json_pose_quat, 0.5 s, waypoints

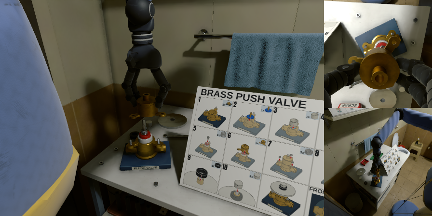R 628 6 1017, 1 0 -100, 10 99 0, 58, tips 0 -40 176, 15 40 178, -15 40 178. Camera 69 -281 1276, 84 36 -42, 37 -93 -4
{"arm": {"position": [0.628, 0.006, 1.017], "rotation": [0.004, 0.052, 0.999, -0.002], "gripper": 0.058, "thumb": [0.000, -0.040, 0.176], "index": [0.015, 0.040, 0.178], "middle": [-0.015, 0.040, 0.178]}}

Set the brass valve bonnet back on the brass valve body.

{"arm": {"position": [0.615, 0.017, 1.012], "rotation": [0.003, 0.065, 0.998, -0.002], "gripper": 0.044, "thumb": [0.000, -0.016, 0.170], "index": [0.015, 0.020, 0.174], "middle": [-0.015, 0.020, 0.174]}}
